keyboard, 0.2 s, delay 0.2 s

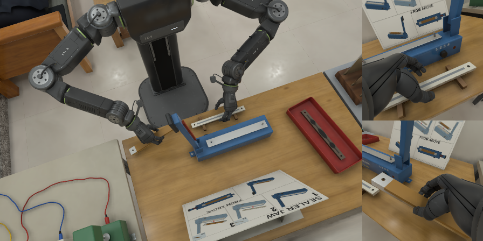R -173 989 377, 47 85 24, 45 1 -89, 23, tips 13 22 104, 19 57 105, 4 57 105, -9 36 47, -17 32 45. L 82 1022 478, -43 89 -15, -33 0 95, 45, tips 13 -11 104, 20 -68 105, 6 -68 105, -8 -33 56, -18 -33 50. Base. Camera 1068, -8 91 40, 100 8 0

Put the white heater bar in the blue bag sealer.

R> x15 L> a1 f8 s1 x14 thumb 0 -2 0 index 0 3 0 middle 0 3 0
